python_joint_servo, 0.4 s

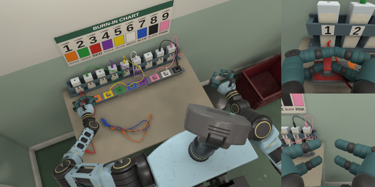R joints -49 26 16 125 53 7 67, 420 -363 978, 100 0 -8, 0 -100 0, 21, tips 19 -19 109, 19 19 109, -19 19 109, -19 -19 109. L joints 34 55 -77 83 129 36 38, 595 327 855, 95 0 -31, 0 -100 2, 0, tips 19 12 106, 19 3 104, -19 -14 110, -19 11 110. Torso joints 772. Base. Camera -37 220 2125, 39 -14 -91, -37 -93 -1
right.servo_j([-0.854, 0.462, 0.275, 2.173, 0.917, 0.126, 1.177])
right.gripper.move(0.021)
right.move_thumb(0.019, -0.019, 0.109)
right.move_index(0.019, 0.019, 0.109)
right.move_middle(-0.019, 0.019, 0.109)
right.move_ring(-0.019, -0.019, 0.109)
left.servo_j([0.598, 0.957, -1.352, 1.454, 2.244, 0.622, 0.670])
left.gripper.move(0.000)
left.move_thumb(0.019, 0.012, 0.106)
left.move_index(0.019, 0.003, 0.104)
left.move_middle(-0.019, -0.014, 0.110)
left.move_ring(-0.019, 0.011, 0.110)
torso.move(0.772)
base.move(0.000, 0.000, 0.000)

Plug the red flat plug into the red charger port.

right.servo_j([-0.850, 0.459, 0.275, 2.174, 0.916, 0.121, 1.175])
left.servo_j([0.591, 0.942, -1.352, 1.431, 2.220, 0.621, 0.690])
left.move_thumb(0.019, -0.001, 0.096)
left.move_index(0.019, 0.019, 0.089)
left.move_middle(-0.019, 0.010, 0.086)
left.move_ring(-0.019, -0.013, 0.085)
